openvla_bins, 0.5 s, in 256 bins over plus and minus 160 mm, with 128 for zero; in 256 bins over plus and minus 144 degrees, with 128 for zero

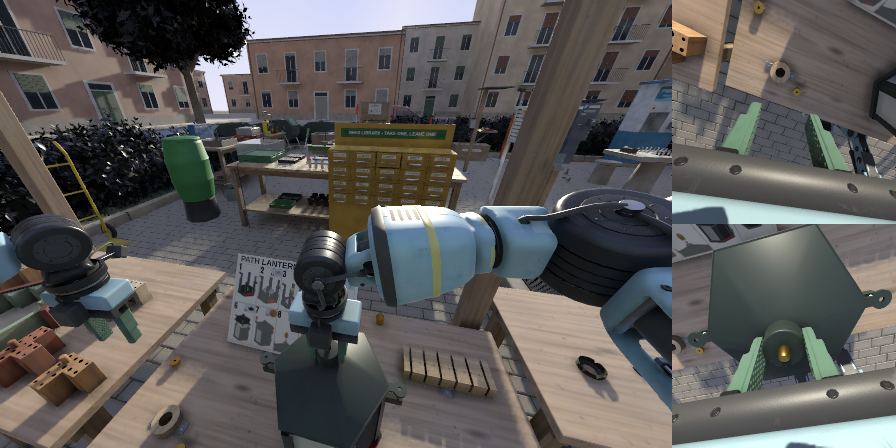R -15 237 414, 2 88 48, 98 9 -20, 41. L -415 209 427, 0 88 47, 100 3 -7, 50. Base. Camera 1434, 0 -88 -47

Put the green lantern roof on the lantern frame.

128 135 131 128 128 128 72 128 128 128 128 128 128 117 128 128 128
